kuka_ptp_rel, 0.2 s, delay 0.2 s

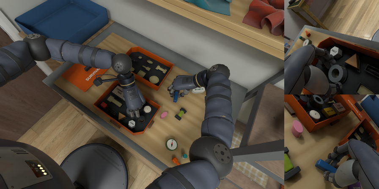R joints 77 24 -84 39 119 -86 -100, 622 -193 33, 0 0 -100, -35 94 0, 15, tips 15 31 124, 24 60 126, 7 61 125, -10 40 66, -21 39 59. L joints 71 18 -84 89 101 -67 -57, 431 -61 45, 1 0 -100, 51 86 0, 43, tips 16 -17 124, 24 -75 125, 7 -74 125, -10 -42 57, -22 -41 52. Torso joints 648. Base. Camera 254 -207 642, 40 22 -89, 56 -83 4

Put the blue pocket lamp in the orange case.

R: PTP_REL {A1 1.23, A2 0.76, A3 0.56, A4 1.95, A5 -0.26, A6 -0.86, A7 1.74}
R: GRIP(0.0)
R: SET_index({index_x -0.1, index_y -1.2, index_z 0.1})
R: SET_ring({ring_x 0.0, ring_y 0.0, ring_z -1.7})
L: PTP_REL {A1 2.10, A2 2.22, A3 2.27, A4 1.46, A5 2.45, A6 -3.52, A7 -0.56}
L: GRIP(45.0)
L: SET_thumb({thumb_x -1.1, thumb_y -0.3, thumb_z 0.0})
L: SET_ring({ring_x -0.3, ring_y -0.8, ring_z 3.2})
L: SET_little({little_x 0.8, little_y 1.8, little_z 2.8})
